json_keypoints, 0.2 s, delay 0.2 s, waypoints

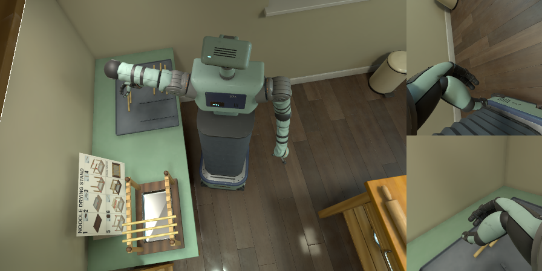R -86 -641 993, 62 -50 -61, -67 -74 -8, 23, tips 13 22 104, 18 58 106, 4 57 105. L 39 354 555, 5 -40 -92, 79 -55 28, 30, tips 13 -18 104, 17 -61 105, 3 -60 105. Base. Camera 723 39 2300, -40 -11 -91, -12 99 -6
{"right": {"points": [-160.4, -581.0, 1066.4, -71.9, -625.2, 995.1, -100.8, -656.7, 991.7], "thumb": [13.0, 21.9, 104.2], "index": [18.3, 57.6, 105.5], "middle": [3.8, 57.2, 105.0]}, "left": {"points": [32.4, 401.5, 665.3, 58.3, 339.9, 562.6, 18.9, 367.2, 548.4], "thumb": [12.8, -18.0, 104.2], "index": [17.3, -61.0, 105.3], "middle": [3.0, -60.2, 105.1]}, "base": [0.0, 0.0, 0.000]}

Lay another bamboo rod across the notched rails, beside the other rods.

{"right": {"points": [-203.0, -583.1, 1065.7, -125.6, -611.7, 976.0, -148.6, -647.8, 977.9], "thumb": [12.9, 22.0, 104.2], "index": [18.2, 57.8, 105.5], "middle": [2.8, 57.3, 104.9]}, "left": {"points": [32.5, 401.6, 665.3, 58.0, 340.0, 562.5, 18.9, 367.1, 548.5], "thumb": [13.0, -18.4, 104.2]}}
